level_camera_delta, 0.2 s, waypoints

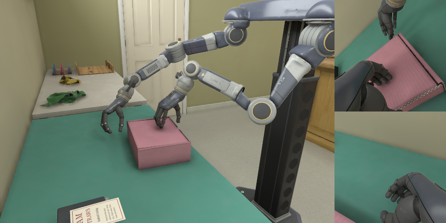R -223 422 906, 18 88 -43, -92 0 -39, 26, tips 15 26 125, 21 67 125, 4 67 125, -12 67 122, -28 70 110. L 5 390 916, 7 100 3, 95 -7 30, 65, tips 15 -6 125, 21 -87 125, 4 -85 125, -12 -88 122, -27 -88 109. Base. Camera 485, 0 35 94, 100 0 0

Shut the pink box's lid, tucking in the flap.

R500501500500500500501t500500499r500500500l500500500 L501506499500500498503t500500500i500500500m500495501r500500500l500499500 B500500500
